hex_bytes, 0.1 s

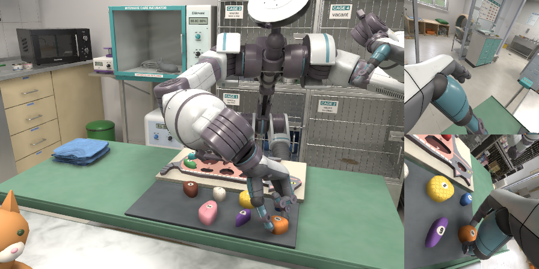R 175 435 657, 23 93 -27, 75 0 66, 23, tips 21 27 153, 23 86 155, 9 55 91. L 498 162 893, -49 66 -57, -73 5 69, 119, tips 21 13 152, 30 -130 154, 6 -130 154. Camera 473, 0 33 94, 100 0 0

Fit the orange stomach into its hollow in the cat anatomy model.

7FE8007FA800800800F027FC80F7FD8027F37FD8008067F4800800800800800800000800800800800800800800800800
